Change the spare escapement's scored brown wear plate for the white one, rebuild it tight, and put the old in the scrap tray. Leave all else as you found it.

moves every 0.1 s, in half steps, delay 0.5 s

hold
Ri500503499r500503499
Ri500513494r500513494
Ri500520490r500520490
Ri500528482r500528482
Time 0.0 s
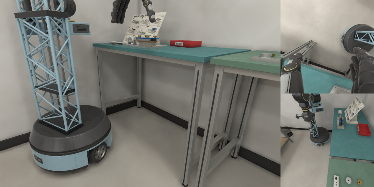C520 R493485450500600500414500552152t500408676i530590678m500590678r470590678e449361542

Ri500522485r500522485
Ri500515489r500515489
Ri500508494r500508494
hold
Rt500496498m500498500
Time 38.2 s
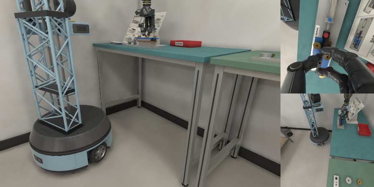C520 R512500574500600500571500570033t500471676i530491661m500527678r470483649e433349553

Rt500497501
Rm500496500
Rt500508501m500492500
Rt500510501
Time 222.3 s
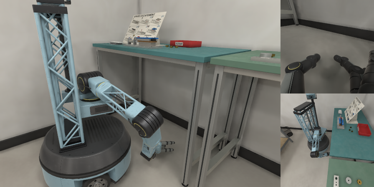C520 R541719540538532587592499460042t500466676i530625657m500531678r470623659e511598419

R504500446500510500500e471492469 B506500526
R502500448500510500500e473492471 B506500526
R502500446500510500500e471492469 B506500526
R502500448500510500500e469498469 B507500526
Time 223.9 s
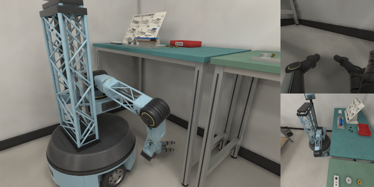C520 R542719539538532587592499461042t500466676i530625657m500531678r470623659e519592430

R504500458500508500500 B505500518
R504500460500508500500e477498475 B504500518
R501498462500508500500e477498475 B504500516
R501498466500506500500e481496479 B504500515
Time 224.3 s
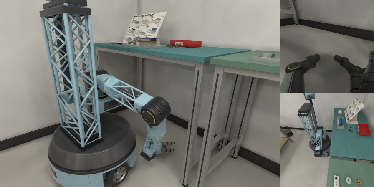C520 R542719539538532587592499460042t500466676i530625657m500531678r470623659e520591432

R503500468500506500500 B503500514
R503502470500506500500 B503500513
R501502472500506500500 B503500511
R501500474500506500500 B503500509
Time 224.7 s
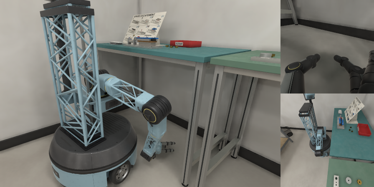C520 R542719538539532586591499459042t500466676i530625657m500531678r470623659e522590434

R501498476 B502500508
R503498480500504500500 B501500507
R503500484500504500500 B501500506
R501500486 B501500504
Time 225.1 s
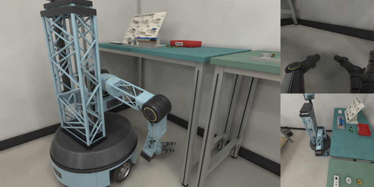C520 R542719537539532586591499459042t500466676i530625657m500531678r470623659e522589435

R500500490500502500500 B501500503
R502500492
R500502494500502500500
R500500494
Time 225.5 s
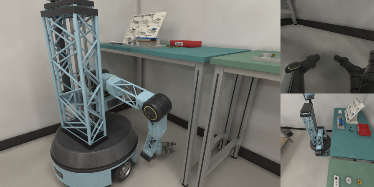C520 R543719536540532586591499458042t500466676i530625657m500531678r470623659e522588436

R500500496
hold
hold
hold
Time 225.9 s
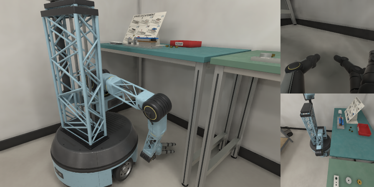C520 R543719535541532585590499457042t500466676i530625657m500531678r470623659e522588436

R512500504500504500500t500501500m500498500r500502498
R528500511500508500500m500499500
R547502520500512500500r500503497
R563502524500516500500t500501500
R577502529500522502500e500522504
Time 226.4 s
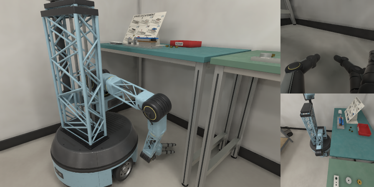C520 R543719534541532585590499457042t500466676i530625657m500531678r470623659e522588436

R585500529500526500500
R587500529498526500500
R587500527498528500500
R587500525498530500500
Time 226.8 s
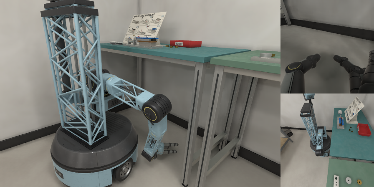C520 R552719538548532582587500450040t500467676i530625657m500530678r470622659e523590437

R587502523498530502500
R589502519500530502500
R591502518500532500500
R587502515498534500500
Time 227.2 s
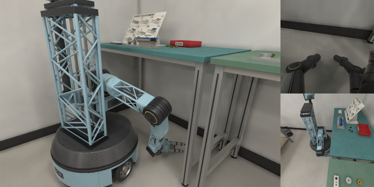C520 R570720544561533572576500435040t500467676i530625657m500530678r470622659e524595440

R586500513498536500500
R578502507496536502500
R570504499494536502500
R562502494494536500500e517524537
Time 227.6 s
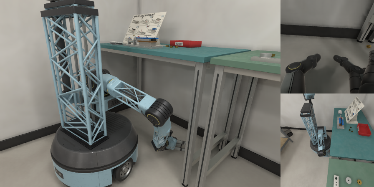C520 R587720547572533560564501423040t500467676i530625657m500530678r470622659e527599444

R556502492494536500500
R551502488494534502500
R549498486494534502500
R545498482494536502500
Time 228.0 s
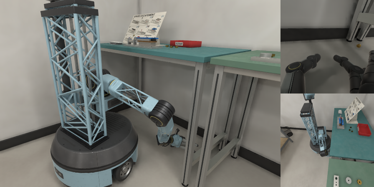C520 R604721549584535541544500410040t500467676i530625657m500530678r470622659e531604452

R543498480494536502500
R541500474494534502500
R539500469494534504500
R535502469494534504500
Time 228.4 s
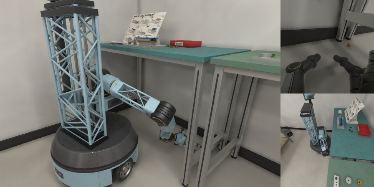C520 R616721547591536519521497402040t500467676i530625657m500530678r470622659e534609459

R531502469494534504500
R525502471494534504500e505524530
R519498473496530504500
R511500482496522504500
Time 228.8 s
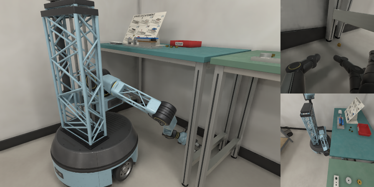C520 R626721540592538492495493400040t500467676i530625657m500530678r470622659e538613468

R506498490496516502500
R504498494
hold
hold
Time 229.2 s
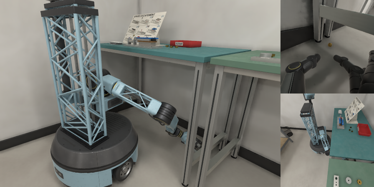C520 R631722534587540471473489404040t500467676i530625657m500530678r470622659e539617474

R500500498
hold
hold
R506502500t500501500r500502498
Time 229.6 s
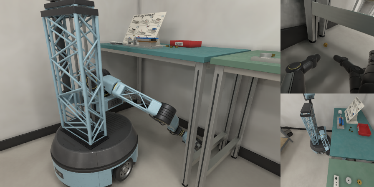C520 R632721532584540464467487407040t500467676i530625657m500530678r470622659e540618477

R514506497500502500500r500503497
R524510493502504500500
R532512491502504500500
R538514491500504500500r500504496
R540516492500506500500
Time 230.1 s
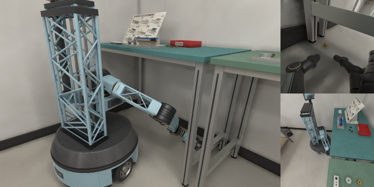C520 R632721532584540464467487407040t500467676i530625657m500530678r470622659e540618477

R540518490502506500500
R540518490502506500500e509506534
R541518488500504500500e516494543
R540516490500504500500e520488551
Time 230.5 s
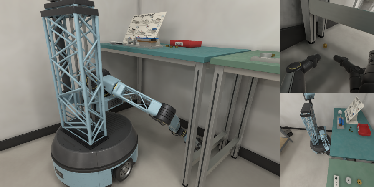C520 R638724530583541462464488407039t500468676i530625657m500530678r470622659e540620480

R540514490500506500500e516490551
R536512493502506500500e510498544
R524510495e507500530
R514506497e507496522
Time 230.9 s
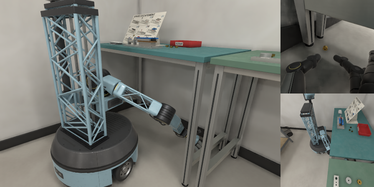C520 R647728528582541459460488409039t500468676i530625657m500530678r470622659e542622488

R508502498e509490518
R504500500e509488516
R502500500
hold
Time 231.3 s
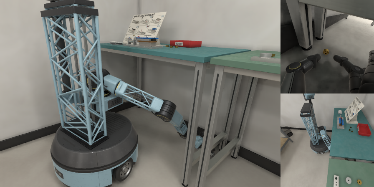C520 R654730526580540456457489410039t500468676i530625657m500530678r470622659e544621496

hold
R500500500500502500500
hold
hold
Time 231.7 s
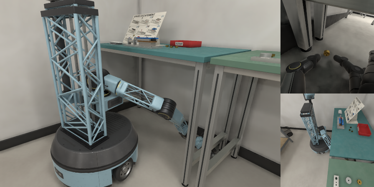C520 R656731526580540456457489411039t500468676i530625657m500530678r470622659e546619500

R512502490500498500500
R525504485500496502500
R527506483
R523506487502496502500
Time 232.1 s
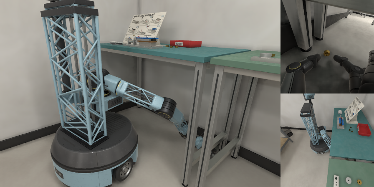C520 R657732526580541456456489411039t500468676i530625657m500530678r470622659e546619500

R516506491
R512502492
R504504498
R502502500r500498502e504496510
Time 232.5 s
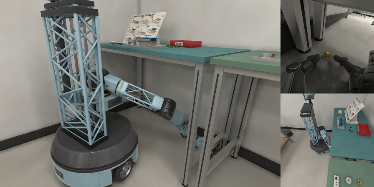C520 R659732524580541456457489410039t500468676i530625657m500530678r470622659e546620500

R502502500r500498501e506494510
Rr500499501
Rr500501499
Rr500504496
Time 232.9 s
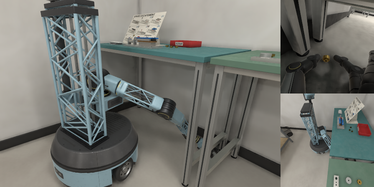C520 R663733522580542458459489410039t500468676i530625657m500530678r470622659e545620501

Rt500507501i500502498m500496501r500505496
Rt500506502r500507494
Rt500505501m500496500
Rm500494500r500502498
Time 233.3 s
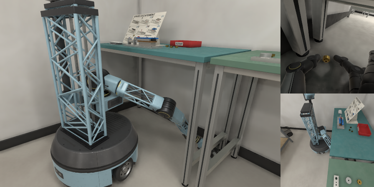C520 R663733522581542458459489410039t500468676i530625657m500530678r470620661e546620502

Rm500494499
Rm500494500
Rm500495499r500500499
Rr500501499
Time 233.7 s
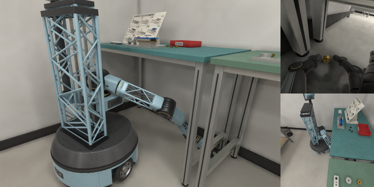C520 R663733522581542458459489410032t500472677i530626655m500527679r470625656e546620502

hold
Rr500504497
Rr500504496
Rr500503497
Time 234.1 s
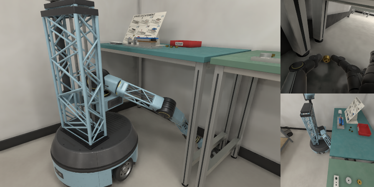C520 R663733522581542458459490409026t500472677i530626655m500521679r470624657e546620502

Rr500497503
Rr500497503
R498500498
R498496500r500499501
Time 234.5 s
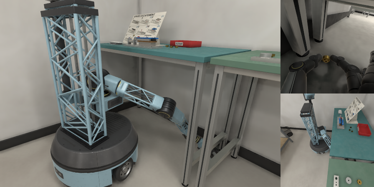C520 R663733522581542458459489410024t500472677i530626655m500519678r470625657e546620502

R498492500t500502500
R498490504t500502500
R494488504r500501499
R488488506
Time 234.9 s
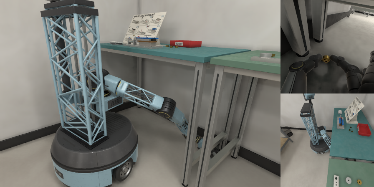C520 R663733522581542458459490410024t500472677i530626655m500519678r470624658e546620502

R484486507r500502498
R480490511
R484494509
R492498504r500503497
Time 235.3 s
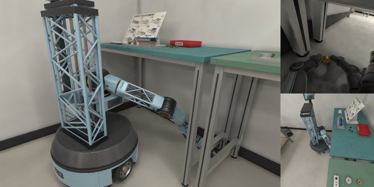C520 R663732522581542458459489410022t500474677i530626655m500519678r470623659e546618501

hold
hold
Rt500497499m500504500
Rt500495499
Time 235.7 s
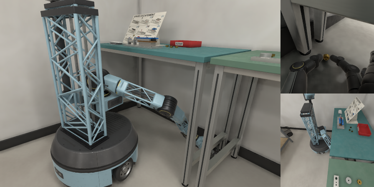C520 R659730524581542458459489410021t500475677i530626655m500519678r470623659e547615499

Rm500505500
Rm500505500
Rm500505500
Rm500505500
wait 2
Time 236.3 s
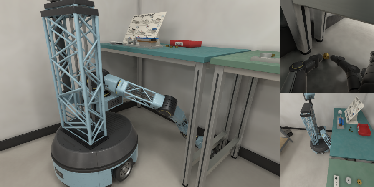C520 R658730524581542458459489410027t500472676i530626655m500522678r470623659e547615499

hold
R506504496r500504496
R514510493
R516516491502502500500
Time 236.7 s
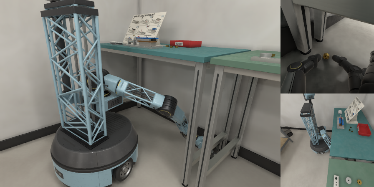C520 R658730524581542458459489410034t500470676i530626655m500527678r470623659e547615499

R514514491
R510510494
R508504496
R504502498
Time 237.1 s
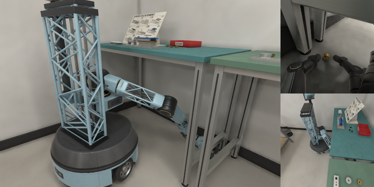C520 R659730524580542458459489410035t500470676i530626655m500528678r470623659e547615499

hold
hold
hold
hold
